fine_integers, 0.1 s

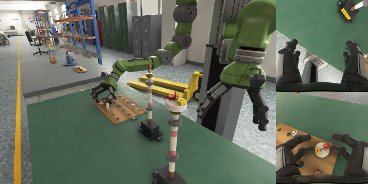R 699 11 24, 62 56 -54, 67 -74 0, 50, tips 18 -33 132, 18 33 132, -18 33 132, -18 -33 132. L 376 509 156, 15 3 -99, 82 -56 11, 126, tips 18 74 147, 18 -74 147, -18 -74 147, -18 74 147. Base. Camera 718 784 404, -27 -87 -41, -95 31 -4
69936,1120,2441,-23229,-9037,-12699,5030,1842,-3311,13165,1842,3319,13213,-1842,3298,13185,-1842,-3296,13187,37621,50929,15614,27245,14587,2218,12610,1844,7400,14657,1842,-7408,14654,-1842,-7408,14653,-1842,7408,14653,0,0,0

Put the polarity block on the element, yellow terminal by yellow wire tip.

69694,1306,2387,-22029,-10627,-12042,5022,1842,-3309,13165,1842,3321,13205,-1842,3315,13206,-1842,-3221,13201,37615,50939,15606,27252,14590,2215,12610,1844,7400,14657,1842,-7408,14654,-1842,-7408,14653,-1842,7408,14653,1,-6,1
